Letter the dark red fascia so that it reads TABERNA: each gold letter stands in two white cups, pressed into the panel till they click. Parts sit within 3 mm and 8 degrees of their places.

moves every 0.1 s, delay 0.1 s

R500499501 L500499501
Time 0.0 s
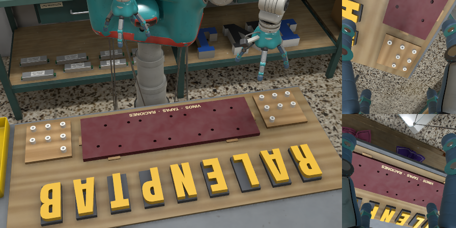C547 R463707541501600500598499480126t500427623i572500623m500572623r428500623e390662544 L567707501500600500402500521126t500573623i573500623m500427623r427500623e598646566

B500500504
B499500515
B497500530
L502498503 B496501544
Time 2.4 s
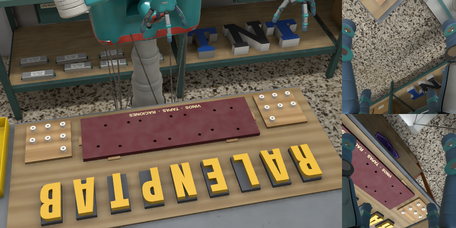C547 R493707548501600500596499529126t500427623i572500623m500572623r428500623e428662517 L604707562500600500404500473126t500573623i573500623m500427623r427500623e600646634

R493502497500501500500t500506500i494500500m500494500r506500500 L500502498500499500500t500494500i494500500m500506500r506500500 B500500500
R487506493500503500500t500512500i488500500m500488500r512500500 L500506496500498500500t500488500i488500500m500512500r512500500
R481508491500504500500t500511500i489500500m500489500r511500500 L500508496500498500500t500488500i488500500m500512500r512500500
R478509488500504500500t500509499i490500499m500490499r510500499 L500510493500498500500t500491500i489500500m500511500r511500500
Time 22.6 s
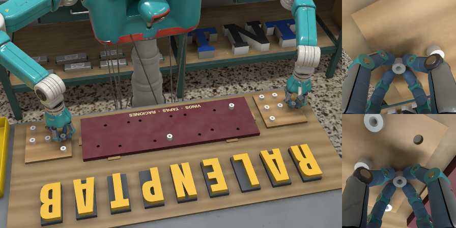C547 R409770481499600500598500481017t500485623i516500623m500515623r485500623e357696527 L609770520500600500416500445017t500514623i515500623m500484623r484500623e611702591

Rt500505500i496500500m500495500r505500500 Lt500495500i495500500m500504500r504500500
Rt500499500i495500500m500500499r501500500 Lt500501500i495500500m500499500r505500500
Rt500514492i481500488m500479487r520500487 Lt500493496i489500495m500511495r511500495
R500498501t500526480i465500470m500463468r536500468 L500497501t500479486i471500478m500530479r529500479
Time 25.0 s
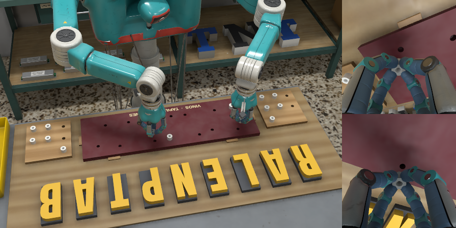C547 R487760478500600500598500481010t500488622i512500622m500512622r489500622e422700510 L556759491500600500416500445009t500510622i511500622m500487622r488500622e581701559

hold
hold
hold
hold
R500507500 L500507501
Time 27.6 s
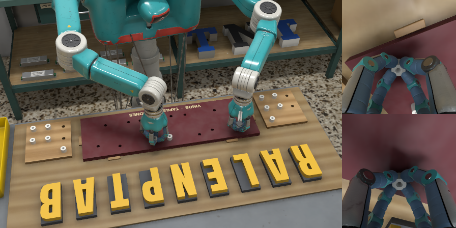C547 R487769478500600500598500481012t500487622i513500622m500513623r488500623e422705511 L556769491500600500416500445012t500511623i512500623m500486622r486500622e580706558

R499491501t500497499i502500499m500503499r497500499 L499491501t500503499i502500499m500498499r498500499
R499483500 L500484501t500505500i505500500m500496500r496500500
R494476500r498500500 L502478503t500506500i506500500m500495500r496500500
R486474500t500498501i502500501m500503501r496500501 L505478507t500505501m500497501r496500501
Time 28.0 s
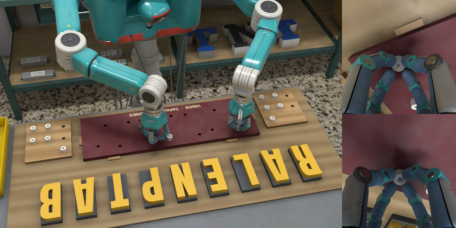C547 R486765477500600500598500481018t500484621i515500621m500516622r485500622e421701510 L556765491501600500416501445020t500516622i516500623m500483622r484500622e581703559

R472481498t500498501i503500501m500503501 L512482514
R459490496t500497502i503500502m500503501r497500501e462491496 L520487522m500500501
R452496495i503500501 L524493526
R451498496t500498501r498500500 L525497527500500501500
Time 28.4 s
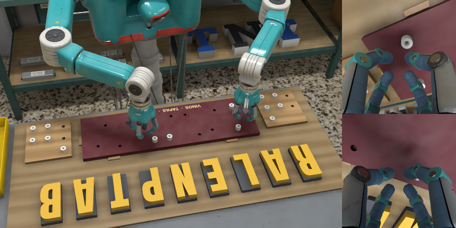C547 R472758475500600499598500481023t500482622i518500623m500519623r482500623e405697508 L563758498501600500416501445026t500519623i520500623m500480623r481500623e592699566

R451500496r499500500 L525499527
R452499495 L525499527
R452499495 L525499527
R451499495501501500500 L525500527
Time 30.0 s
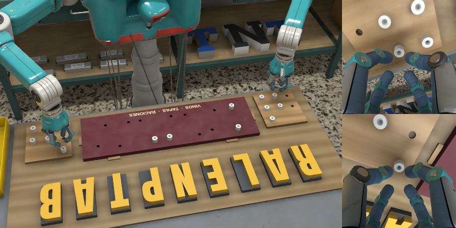C547 R412759468500600500598500480025t500480623i519500623m500519623r481500623e364694521 L594759531500600500416500445026t500520623i520500623m500480623r481500623e615694599

R500514500500499500500 L500514501
R500528499t500504500i496500500m500497500r504500500 L500528501t500496500i496500500m500504500r503500500
R500527500t500505500m500496500 L500527501m500505500r504500500
R500517500t500505500i495500500m500496500r505500500 L500517501t500495500i496500500m500505500r504500500
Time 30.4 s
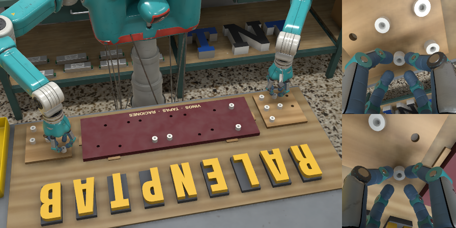C547 R412768467500600500598500481021t500483623i517500623m500517623r483500623e365698521 L594768531500600500416500445021t500517623i518500623m500483623r482500623e614698598

R499507501t500505500i495500500m500495500r505500500 L500508502t500495500i495500500m500505500r504500500
Rt500505500i495500500m500495500r505500500 Lt500495500m500505500r504500500
R500499501t500505500i495500500m500495500r505500500 Lt500495500i495500500m500505500r504500500
Rt500507496i490500495m500490495r510500495 Lt500501500i495500500m500500499r501500500
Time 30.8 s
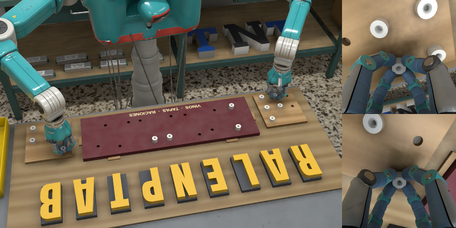C547 R412770467500600500598500481014t500487624i514500624m500514624r486500624e365699521 L594770531500600500416500445013t500513624i514500623m500486624r486500623e614699598

Rt500520486i471500479m500471479r529500479 Lt500498499i499500499m500503498r502500499
R500498501t500530473i460500459m500459459r540500459 L500498500t500484491i480500487m500523486r521500487
R500489501t500532470i458500453m500458453r542500453 L499489500t500472480i465500470m500538469r536500470
R501479501r541500454 L498479500t500469474i461500462m500541460r540500461
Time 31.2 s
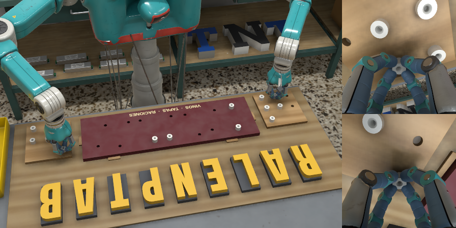C547 R412769467500600500598500481009t500490622i511500622m500513622r489500622e365699521 L594769531500600500416500445010t500511623i511500622m500488623r487500622e614698598

R506474504t500531472i459500455r541500455e500486499 L495475499i462500463r539500462
R514475509e501486499 L488476497i462500463m500541460r539500462
R528483516t500530473e506492496 L475483493t500470474i462500461m500541458r539500461
R540492522 L463490489t500469473i461500460m500542457r540500460e490499477
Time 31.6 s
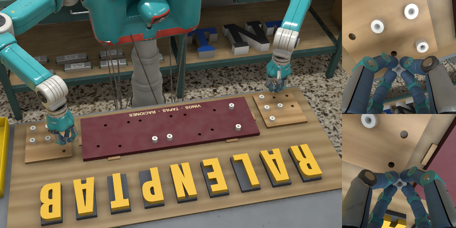C547 R419759471500600500598500481009t500490621i511500622m500513622r489500622e366694520 L588759529500600500416500445009t500511622i511500622m500488623r488500622e613695596

R545497525 L458497487i461500459m500542456r540500459
R546498524 L457498487t500469472r540500458
R545500525 L457500488
R545499525500500500500 L457499487
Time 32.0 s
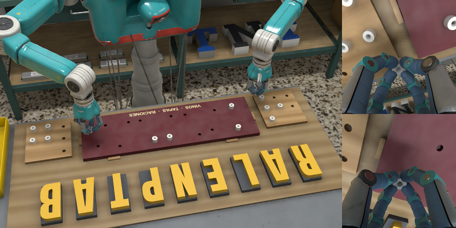C547 R439759482500600500598500481009t500490621i511500622m500512622r489500622e375695515 L569759523500600500416500445009t500510622i511500622m500488623r488500622e607697584

R545499525 L457499487
R546500525 L457500488
R546500526 L457500488
R544499525 L458499488
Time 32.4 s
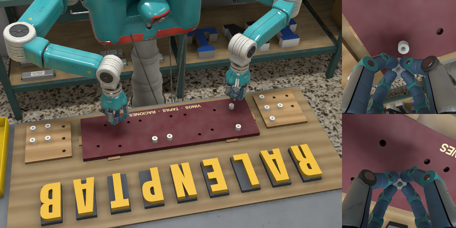C547 R459759493500600500598500481009t500490621i511500622m500512622r489500622e389697511 L550759517500600500417500445009t500510622i511500622m500488623r488500622e597700571

R539499522 L462499489
R532499518 L470499492
R518499511 L483499496
L494498499499500500500
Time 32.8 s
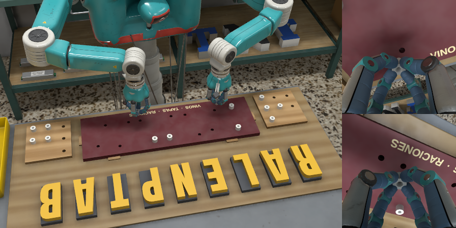C547 R473760501500600500598500481009t500490621i511500622m500512622r489500622e401699509 L538759513500600501416500445009t500510622i511500622m500488623r488500622e589701564

L499498501
hold
hold
L500499501
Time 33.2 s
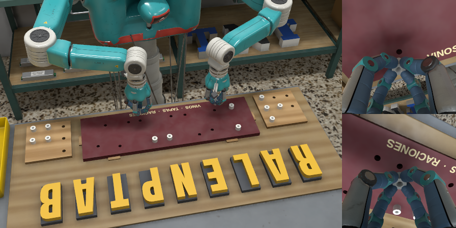C547 R473760501500600500598500481009t500490621i511500622m500512622r489500622e401699509 L537759513500600500417500445009t500510622i511500622m500488623r488500622e589701564

R500503500e502499500 L500504501
R501511500499500500500 L500512502
R501515500 L500516502
R500513500 L500514501
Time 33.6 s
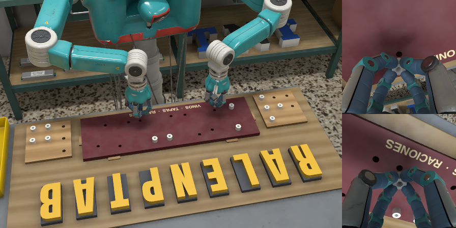C547 R473764501500600500598500481009t500490621i511500622m500512622r489500622e401701509 L537764513500600500417500445009t500510622i511500622m500488623r488500622e588703564

R500510500 L500510501
R500509501 L500508501
R500506501 L500506501
R500502501 L500503500t500468471i460500456m500544452r541500455
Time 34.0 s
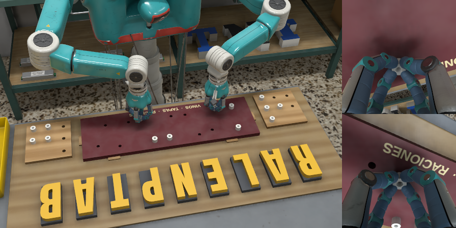C547 R473768501500600500598500481009t500490621i511500622m500512622r489500622e402703509 L538768513500600500417500445009t500510622i511500622m500488623r488500622e588705564

hold
L500498500500500500500
hold
R499502501 L500502501
R499507502 L500507502
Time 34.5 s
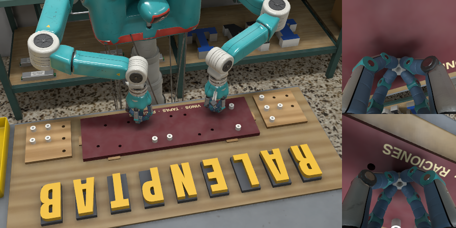C547 R473769501500600500598500481009t500490621i511500622m500512622r489500622e402704509 L537769513500600500417500445009t500510622i511500622m500488623r488500622e588706564

R498511502 L500511502
R498515503 L500516503
R498517503t500531472m500459455 L500517503
hold
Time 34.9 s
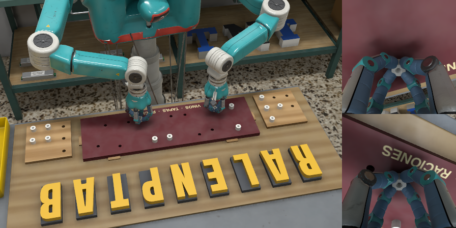C547 R473770501501600498598499481009t500490621i511500621m500512621r488500622e401704509 L537770514500600498417499445009t500510622i511500621m500488622r488500621e588706564

hold
R499506502t500525481i466500470m500465470r535500469 L500507502t500474480i465500470m500537468r535500470
R500498501t500509494i486500492m500485492r515500492 L500499501t500490494i486500492m500516492r514500492
R501498501t500499500i500500501m500500501r500500501 L500498501t500501500i500500501m500500501r500500501
R500497501t500498500i501500500m500501500r498500500 L499497501t500502500i502500500m500498500r499500500
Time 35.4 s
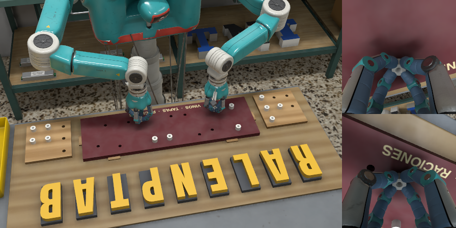C547 R473769501500600499598500481011t500488622i512500622m500513622r488500622e402704509 L537769513500600500417500445011t500511622i512500622m500487623r487500622e588706564

R500491501t500498499i502500499m500503499r498500499 L499491501t500502499i503500499m500497499r498500499
R499484501t500497499i503500499m500503499r497500499 L500484501t500503499i503500499m500497499r497500499
R494476500 L504478501t500505500i505500500m500495499r495500500
R485474500t500497501i504500501m500503501r496500501 L509477502t500505501m500496500r496500501
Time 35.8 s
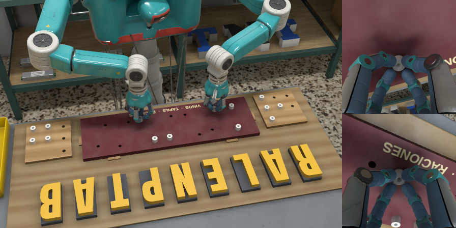C547 R473765501500600500598500481017t500485621i515500622m500516622r485500622e400701509 L538765513500600500416500445017t500515622i515500622m500484623r485500622e589703564

R469481498t500497502i504500501m500503501 L520482502i504500501r497500501
R455491496t500497502r497500501e460488507 L532489503t500502501
R450497496 L537494504
R449498496 L539498504
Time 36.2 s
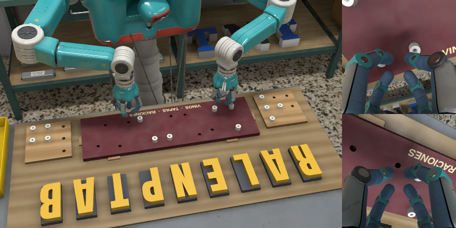C547 R458758499500600499598500481024t500481623i518500622m500519623r481500623e384696512 L548759514500600500417500445025t500519623i519500623m500481623r481500623e596700570

R449499496t500499500i501500501 L539499503
R449499496 L538499503
R450499496m500501500 L538499504
R450499496 L539499504
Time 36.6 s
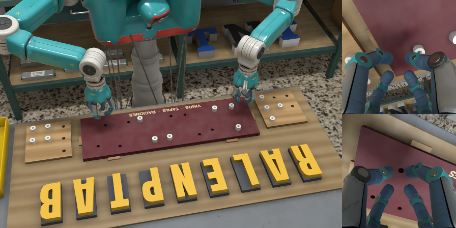C547 R435758496500600499598500481025t500481623i520500623m500519623r481500623e365693521 L565758515500600500417500445025t500520623i519500623m500481623r481500623e603698578

R449499496 L539499503
R449499495 L538500503
R449499495e473487527 L538500504
R451499496e477486526 L538499504
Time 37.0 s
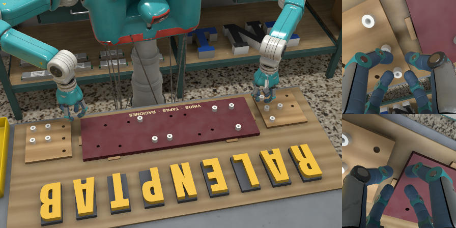C547 R413759494500600499598500481026t500480623i520500623m500520623r481500623e351688533 L583759517500600500416500445025t500520623i519500623m500481623r481500623e608697585

R456499497 L534499503
R464500497 L527499502
R479499498 L515498501
L505499501
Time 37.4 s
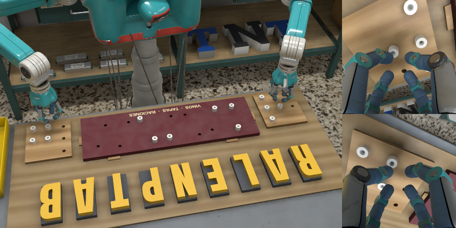C547 R395759492500600499598500481026t500480623i520500623m500520623r481500623e344684541 L596759518500600500417500445025t500520623i519500623m500481623r481500623e610697588

hold
hold
R500515500501500500500 L499514500
R499529500t500504500i495500500m500497501r504500500 L499527500501500500500t500496500i497500501m500503501r503500501
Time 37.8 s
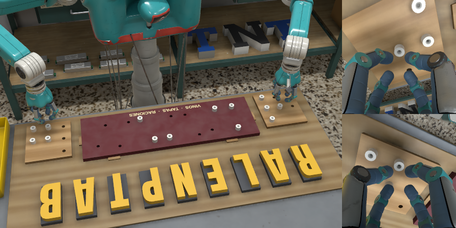C547 R395759492500600499598500481026t500480623i520500623m500520623r481500623e345686540 L597759518500600500417500445025t500520623i519500623m500481623r481500623e610698588

R500527500t500505500i494500500m500496501r505500500 L500526500t500495500i496500501m500504501r504500501
R500517500t500505500i494500500m500495500r505500500 L499517500t500495500i495500500m500504500r504500500
R500508502500500500500t500505500i494500500m500494500r506500500 L500508502t500495500i494500500m500506500r506500500
Rt500505500i494500500m500494500r505500500 Lt500495500i494500500m500506500r506500500
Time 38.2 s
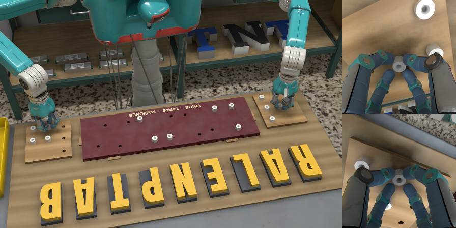C547 R394770492500600500598500481017t500485623i514500624m500516623r485500623e346690538 L597770517500600501417501445017t500515623i516500623m500484623r484500623e609702587

Rt500505500m500494500r501500500 Lt500495500i494500500r506500500
Rt500507496i488500493m500488494r512500494 Lt500493497i490500495m500511495r510500495
Rt500521486i469500476m500470477r531500477 Lt500479486i471500478m500530478r530500478
R499498500t500531473i458500456m500459456r542500457 L500498500t500469473i459500457m500542457r541500457
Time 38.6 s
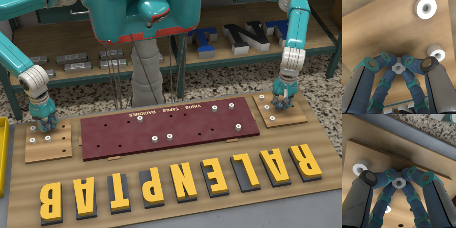C547 R395770492500600500598500481012t500488624i512500624m500513624r487500624e346690538 L597770518500600501417500445012t500512624i513500624m500487624r487500624e609702587

R500489500t500533469i458500450m500458451r543500451 L499489500t500467468i458500451m500543450r543500450
R501480501t500532470i458500452m500458453r543500453 L498479500t500468470i458500453m500543452r542500452
R507475501r542500454 L493474498
R516475502t500531472 L486475495
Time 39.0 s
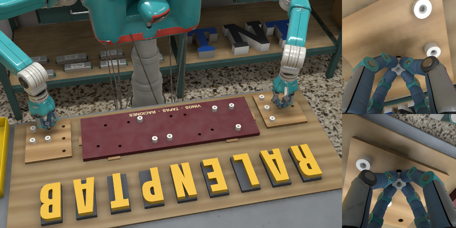C547 R395765492500600500598500481009t500489622i511500623m500512623r488500622e345687539 L596764517500600501417500445009t500510622i511500622m500488623r488500623e609699587

R531483503 L471483488t500469472
R545492504e518505478 L458492482
R550497505e526508472 L453497479
R551499505 L453499480
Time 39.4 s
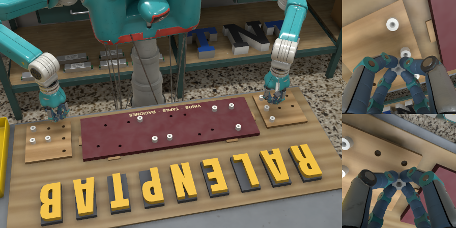C547 R410759493500600500598500481009t500489622i511500623m500512623r488500622e353689530 L582759511500600501416501445009t500510622i511500622m500488623r488500623e603699577

R551499506 L453499481
R551499506 L453499481
R551499505 L453500481499500500500
R551500505 L453500480
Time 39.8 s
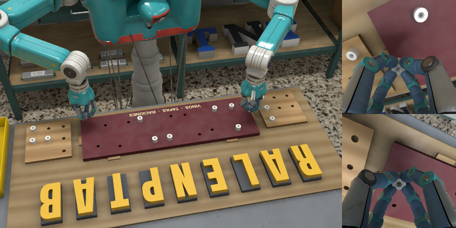C547 R433759496500600501598500481009t500489622i511500623m500512623r488500622e368694519 L561759502500600501417501445009t500510622i511500622m500488623r488500623e590701565

R551500505 L453499480
R549499505e542506483 L453499481
R544499505e538502487 L459499484
R536499504 L467499487
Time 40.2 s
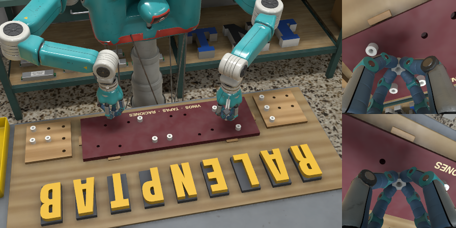C547 R455759498500600501598500481009t500489622i511500623m500512623r488500622e387697511 L540759493500600501417500445009t500510622i511500622m500488623r488500623e574701555

R520499503 L481499493
R506498501
L499498501
hold
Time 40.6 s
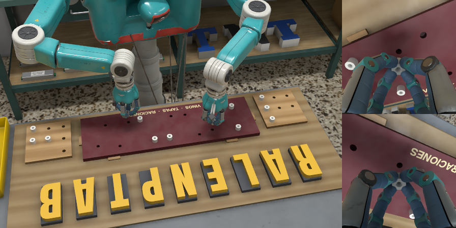C547 R463760499500600501598500481009t500489622i511500623m500512623r488500622e392697510 L534760490500600500417500445009t500510622i511500622m500488623r488500623e569701553

R499500501 L500500501
R499508502499500500500 L500506501
R500515502 L501513502
R500514502 L500514502
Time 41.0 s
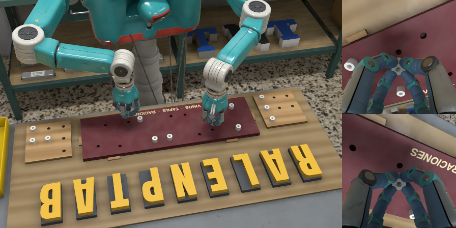C547 R463762499500600500598500481009t500489622i511500623m500512623r488500622e392699510 L534762490500600500417500445009t500510622i511500622m500488623r488500623e569703553

R500511501 L500512501
R499510501 L500510501
R499508501 L500508501
R500504501 L500504501i459499454m500543451
